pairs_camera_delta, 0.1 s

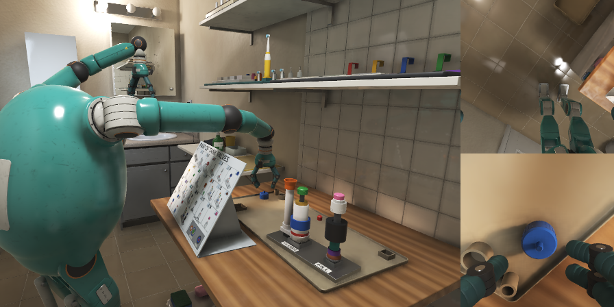R 153 137 1282, 3 96 29, -94 -7 33, 50, tips 0 -34 146, 12 33 147, -12 33 146. L -427 -277 1398, -1 98 20, 86 11 -49, 126, tips 0 75 145, 12 -74 147, -12 -74 147. Base. Camera 463, 1 -98 -21

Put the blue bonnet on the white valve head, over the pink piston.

R: position x=-1 y=+20 z=+4 rotation rx=+0.0 ry=+0.1 rz=+0.0 grip=-1 thumb thumb_x=+0 thumb_y=+0 thumb_z=+0 index index_x=+0 index_y=+0 index_z=+0 middle middle_x=+0 middle_y=+0 middle_z=+0 | L: position x=+0 y=+0 z=+0 | base forward=+0 left=+0 turn_left=+0.0
